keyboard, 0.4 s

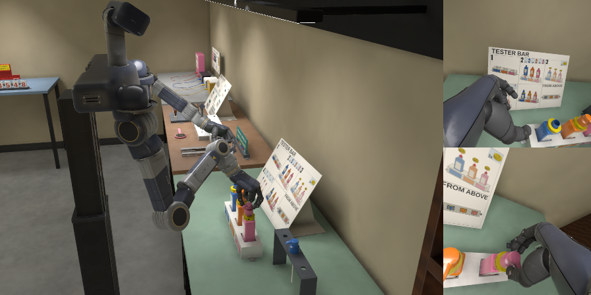R 95 750 1287, 0 100 0, 96 0 -28, 31, tips 14 23 124, 23 70 126, 5 68 125, -10 43 56, -22 42 51. L 15 669 1651, 26 67 -70, -94 0 -35, 37, tips 15 -11 124, 15 -83 125, 6 -43 74, -10 -41 66, -22 -39 59. Base. Camera 1797, 0 38 93, 100 1 0

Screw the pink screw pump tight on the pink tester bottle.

R> d1 r7 s1 q43 z22 thumb 0 -7 0 index 0 9 0 middle 1 9 0 ring 0 -3 6 little 0 -2 7
